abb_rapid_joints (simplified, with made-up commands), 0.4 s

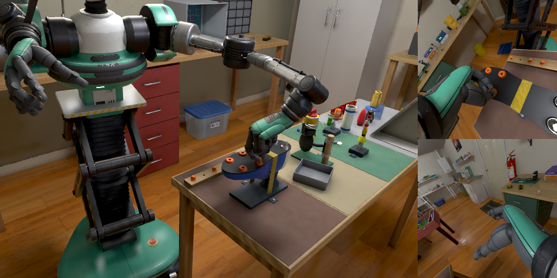R joints 62 64 -35 133 -141 78 -60, 528 -187 408, 63 56 -54, 70 -72 6, 96, tips 15 -12 123, 21 106 124, 4 106 125, -13 107 122, -28 104 102. L joints 91 37 -87 43 124 -98 -106, 563 275 171, -1 -1 -100, 40 91 -1, 1, tips 21 -39 123, 23 -55 124, 6 -56 124, -10 -41 59, -21 -40 53. Torso joints 267. Base. Camera 1135 -254 614, -75 47 -46, 51 86 5
T_ROB_R: MoveAbsJ [61.8,64.3,-35.3,133.4,-140.8,78.0,-59.7], v10, fine, tool0;
T_ROB_R: g_MoveTo 96.0;
T_ROB_R: Set_thumb [15.0,-12.0,123.1];
T_ROB_R: Set_index [21.1,105.6,124.2];
T_ROB_R: Set_middle [4.0,106.3,125.3];
T_ROB_R: Set_ring [-12.5,106.7,121.6];
T_ROB_R: Set_little [-28.1,104.4,102.2];
T_ROB_L: MoveAbsJ [90.8,36.7,-87.3,42.9,123.6,-98.2,-106.1], v10, fine, tool0;
T_ROB_L: g_MoveTo 1.1;
T_ROB_L: Set_thumb [21.4,-39.4,123.0];
T_ROB_L: Set_index [23.1,-55.3,123.8];
T_ROB_L: Set_middle [5.6,-55.7,124.2];
T_ROB_L: Set_ring [-9.5,-41.3,58.7];
T_ROB_L: Set_little [-21.2,-40.3,53.1];
Set_torso [266.8];
Set_base [0.0,0.0,0.0];

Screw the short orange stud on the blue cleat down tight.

T_ROB_R: MoveAbsJ [61.7,64.4,-35.2,133.4,-140.8,77.9,-59.7], v10, fine, tool0;
T_ROB_L: MoveAbsJ [90.8,36.6,-87.3,42.8,123.6,-98.3,-106.1], v10, fine, tool0;
T_ROB_L: g_MoveTo 0.0;
T_ROB_L: Set_thumb [15.6,-41.4,123.0];
T_ROB_L: Set_index [22.9,-57.3,124.8];
T_ROB_L: Set_middle [6.5,-55.7,124.3];
T_ROB_L: Set_ring [-10.5,-41.3,60.7];
T_ROB_L: Set_little [-21.2,-40.3,55.1];
Set_base [-0.1,0.1,0.0];
